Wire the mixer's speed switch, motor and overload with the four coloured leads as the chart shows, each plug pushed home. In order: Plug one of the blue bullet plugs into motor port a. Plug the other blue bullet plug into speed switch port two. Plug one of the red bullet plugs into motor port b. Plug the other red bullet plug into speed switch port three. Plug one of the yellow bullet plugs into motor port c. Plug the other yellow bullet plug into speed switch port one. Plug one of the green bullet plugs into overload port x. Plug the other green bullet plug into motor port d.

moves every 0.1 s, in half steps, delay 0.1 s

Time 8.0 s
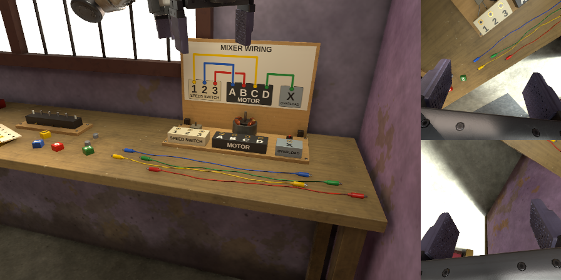C526 R499519371503600508592494538094e441475308 L470526464510599497548493413094e400503509

hold
R494504500508498496500 L502504494493504486500e479486515
R486510499522496491500 L507510482477510463500e439484522
R472518499535494485500 L505516472464514449500
R462524495543494480500 L501516462452516442500
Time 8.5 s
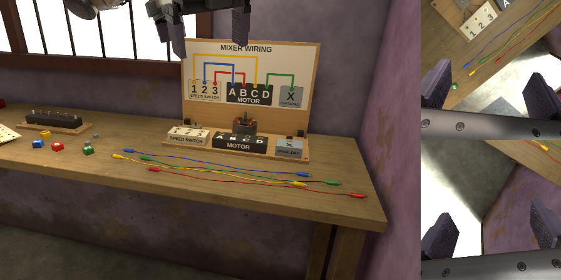C526 R496521371509597523590482539094e435481301 L471528460531593481538469413094e388502511

R456528492547498474500 L496512456442516444500
R450530492549500468500 L492510454436512452500
R448530492547504466500 L490504458431506463500
R450526490541510465500 L489500462431500475500
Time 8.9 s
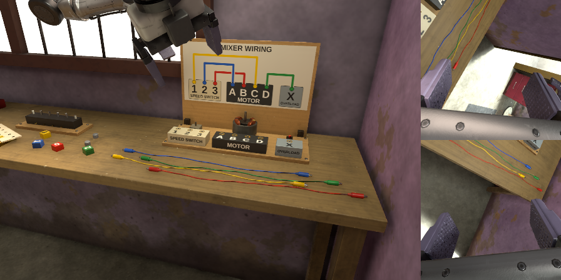C526 R485527369530578555582450527094e414497286 L469530450555559441513424437094e366505503

R452526490537514465500 L489498466428496487500
R450528486533518465500 L489498466424496499500e470536437
R447528482529522465500 L489496466422496507500e475550411
R445528482523526469500 L489492466419494515500
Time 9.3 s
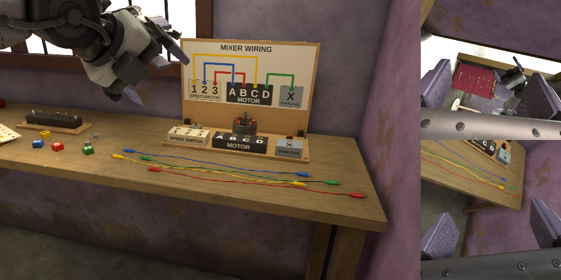C526 R474533366555551566568426501094e388509280 L467530443559517421512401488094e359512490

R443530482517528477500 L491492468421492521500
R441532480511530484500 L495494472425490529500
R441534476502534492500 L495496472429488535500
R439536476496536504500 L497498472434484542500
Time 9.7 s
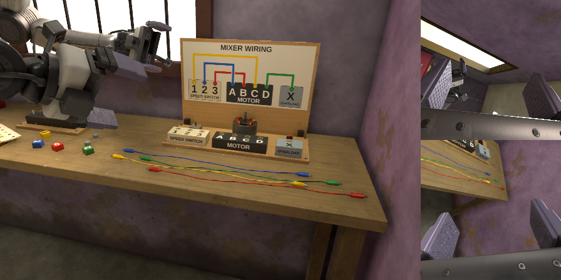C526 R462540361575538554555419481094e359520290 L466528436566485426530415544094e355518474

R437538476491538516500 L497504472438482548500
R437540474487538526500e397518592 L497508470444480554500
R433542472485538535500e417510587 L495512470450478558500
R431540469484538545500e435506582 L493516470454476560500
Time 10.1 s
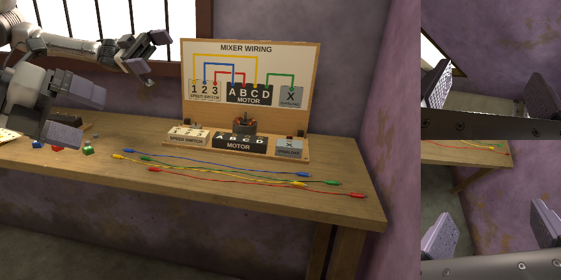C526 R447548355578555529562427472094e336525309 L465530430582486445546459579094e348517466

R431540471484536555500e459504577 L489522468458474562500
R433538476486534564500e487506570 L487526466462470565500
R439532480487532570500e516512567 L485532465466468563500
R449524482489532574500e544518564 L481536465472470561500
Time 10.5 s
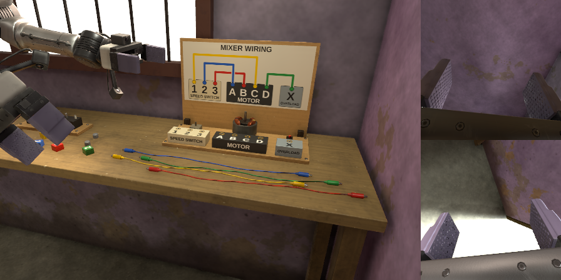C526 R432556349550587504580456460094e332526324 L462536422592514464535506593094e346514472

R462514489494526564500e554516552 L475538465480472559500
R482504497497512536500 L471540465488474558500
L465544461496480558500
L461542461502484556500
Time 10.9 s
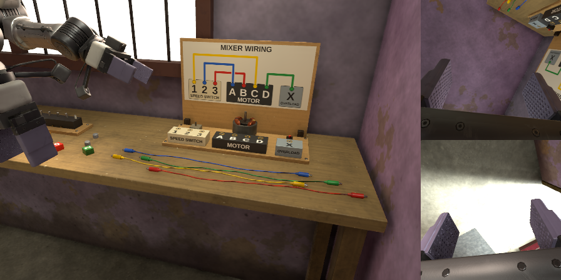C526 R427558347523597496584478451094e338528330 L456545414583551478509527596094e351517472

L461540465506488554500
L457538464508492554500
L455538466512498552500
L453534468514502553500e526520453
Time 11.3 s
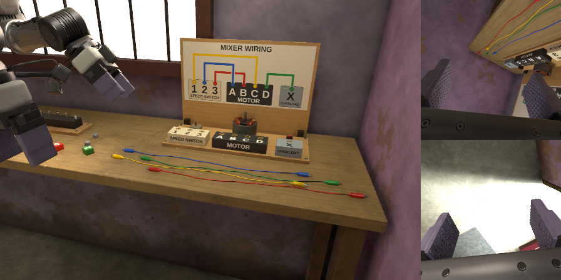C526 R427558347522597496585478451094e339528330 L446553406558581487493521598094e355521461

L453528474514504551500e528520455
L457520482516504551500e528518453
L464514491514504543500
L482508495507504522500
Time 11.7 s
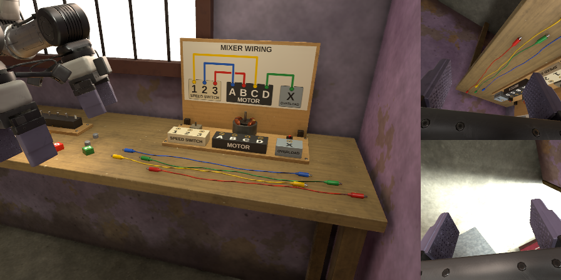C526 R427558347523597496585478451094e339528330 L437558401525597495491507599094e360525452

hold
hold
hold
hold
hold
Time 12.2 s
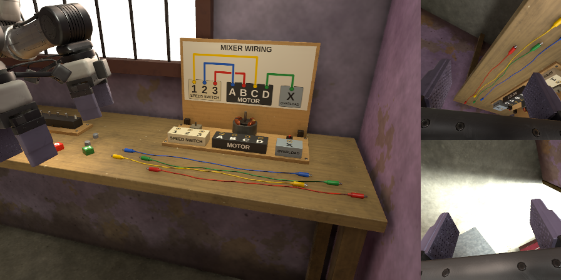C526 R427558347523597496585478451094e339528330 L437558401522597496492506599094e361525451

B501500503
B504500509
B509500516
B513500523
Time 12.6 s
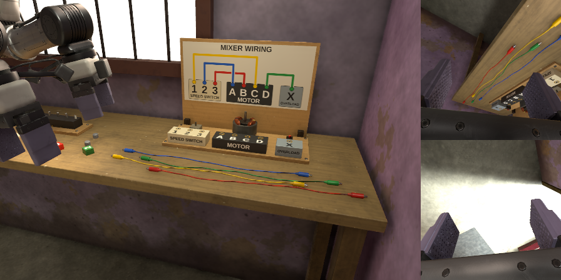C526 R430558348523597497586479454094e342528329 L438558403523597496489506599094e361525451

B517500531
B520500538
B524499544
B528497550
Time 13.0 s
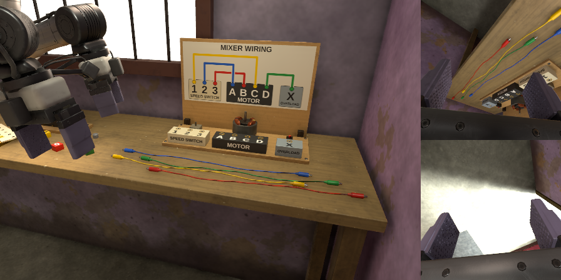C526 R442558354523597499591479463094e357528325 L444558409523597499478506597094e363525448

B533496556
B537495562
B540492566
B543489570
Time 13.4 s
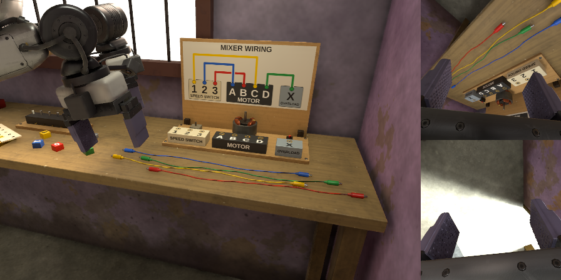C526 R463558363523597503596478481094e385528319 L455558417523597503461506592094e367525441

R500500498 B545486574
B547482577
B549478580
B549475582
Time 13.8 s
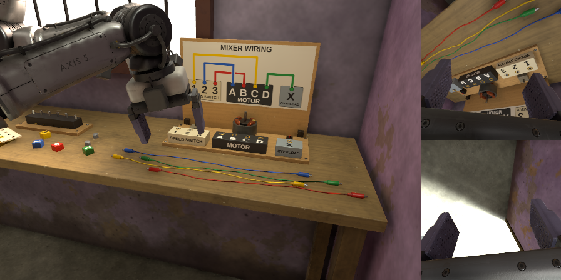C526 R487558375521597508598479504094e421528314 L466558426521597508440507580094e376525428

B548472583
B547468583
L498500500500500502500 B545465583
B542463581
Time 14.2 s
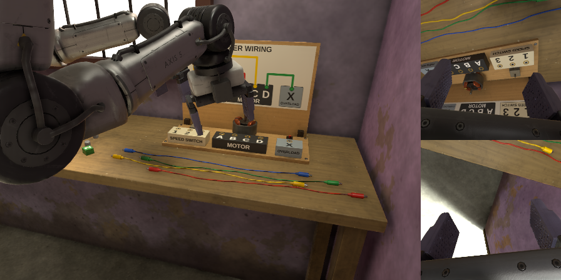C526 R510558388518597513594478528094e462528312 L477558432518597513422506562094e389525411

B538461580
B534460579
L500500498 B530460576
B526461572
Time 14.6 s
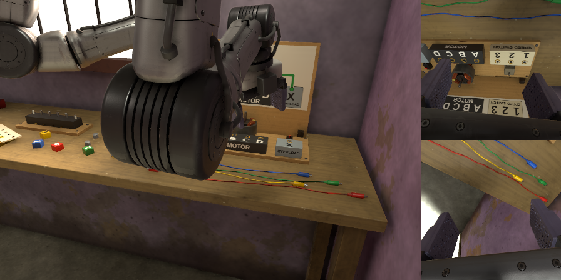C526 R527558399515597517584478550094e498528314 L484558434515597517409506542094e403525393

B523463568
B519465564
B515467560
B511471554
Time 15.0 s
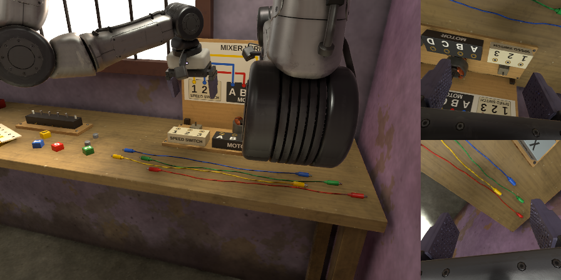C526 R536558408511597520573478565094e524528318 L488558433511597519403506523094e417525377

B509474548
B507477541
B505481534
B504485528
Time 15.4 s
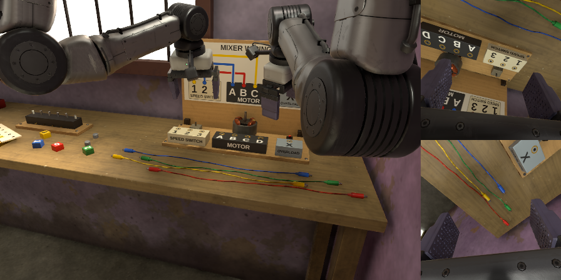C526 R540558412508597521564478574094e540528322 L489558432508597521401506510094e425525367

B502489521
B501493513
B501497506
hold
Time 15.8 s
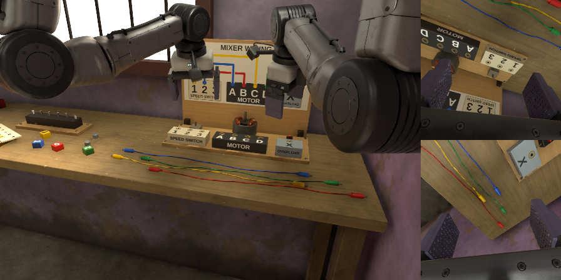C526 R541558414507597522560479577094e545528324 L488558431507597521400506506094e428525363

hold
hold
hold
hold
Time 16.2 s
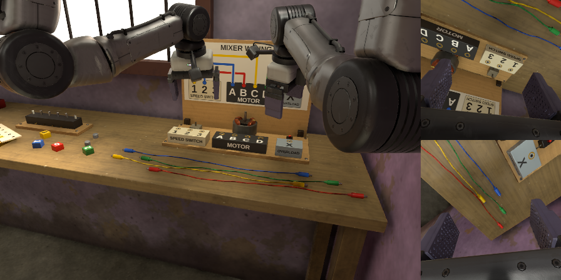C526 R541558414507597522560478577094e545528324 L488558431507597521400506506094e428525363

R500508500e500508500 L500508500e500508500
R500522500e500522500 L500522500e500522500
R500536500e500536500 L500536500e500536500
R500548500e500542498 L500548500e498542500
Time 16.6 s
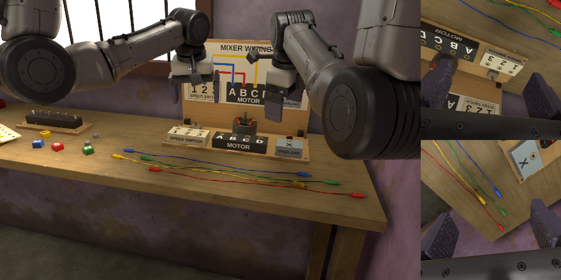C526 R541563414507597522560478577094e545532324 L488563431507597521400506506094e428530363

R500552500e500542498 L500552500e498542500
R500546500e500542498 L500546500e500540498
R500540500e500540500 L500540500e500540498
R500538500e500540500 L500538500e500540500
